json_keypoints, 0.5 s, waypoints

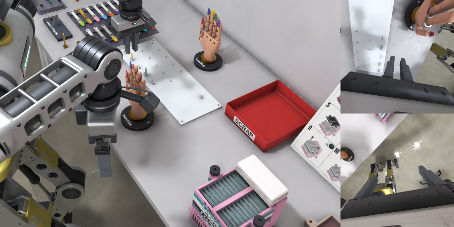R 296 -274 1157, 0 0 -100, 0 -100 0, 110. L 361 272 975, 0 -1 -100, -89 -46 0, 16. Base. Camera 334 -767 1758, 11 68 -72, 99 -10 6
{"right": {"points": [295.8, -274.3, 1276.5, 295.9, -209.1, 1156.6, 295.7, -339.1, 1156.4]}, "left": {"points": [361.2, 272.5, 1094.6, 345.3, 263.6, 974.7, 377.1, 280.1, 974.6]}, "base": [0.0, 0.0, 0.000]}

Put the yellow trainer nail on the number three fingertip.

{"right": {"points": [295.9, -274.0, 1276.8, 296.0, -208.9, 1156.8, 295.8, -338.9, 1156.8]}, "left": {"points": [367.6, 420.7, 983.0, 351.8, 412.2, 863.0, 383.6, 428.5, 863.0]}, "base": [-0.1, -0.1, 0.000]}
